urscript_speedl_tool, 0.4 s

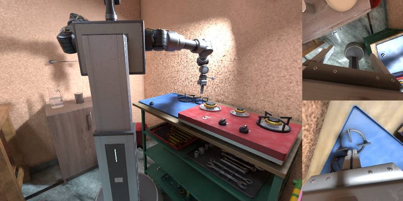R 464 328 1261, 0 100 -1, -13 -1 -99, 3. L -413 44 1390, 0 100 0, 100 0 3, 110. Base. Camera 436, -1 30 95, 100 2 0

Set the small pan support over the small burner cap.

speedl(in_tool([0.001, 0.001, 0.001, 0.00, 0.00, 0.00]), a=5) # right
rq_move(239) # right
speedl(in_tool([0.000, 0.000, 0.000, 0.00, 0.00, 0.00]), a=5) # left
rq_move(0) # left
set_base([0.000, 0.000, 0.000])
